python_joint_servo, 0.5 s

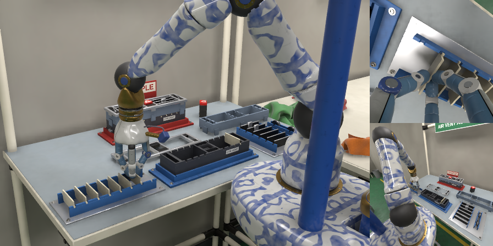R joints -63 29 -19 107 13 45 -53, 360 329 50, 0 0 -100, 1 100 0, 2, tips 0 -11 148, 8 5 147, -6 4 148. Torso joints 525. Base. Camera -478 807 563, 74 -57 -37, -60 -80 2
arm.servo_j([-1.098, 0.510, -0.334, 1.872, 0.227, 0.790, -0.918])
arm.gripper.move(0.002)
arm.move_thumb(0.000, -0.011, 0.148)
arm.move_index(0.008, 0.005, 0.147)
arm.move_middle(-0.006, 0.004, 0.148)
torso.move(0.525)
base.move(0.000, 0.000, 0.000)

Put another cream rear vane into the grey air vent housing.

arm.servo_j([-1.104, 0.359, -0.386, 1.906, 0.203, 0.887, -0.948])
arm.gripper.move(0.000)
arm.move_thumb(0.000, -0.007, 0.146)
arm.move_index(0.005, 0.003, 0.146)
arm.move_middle(-0.003, 0.002, 0.146)
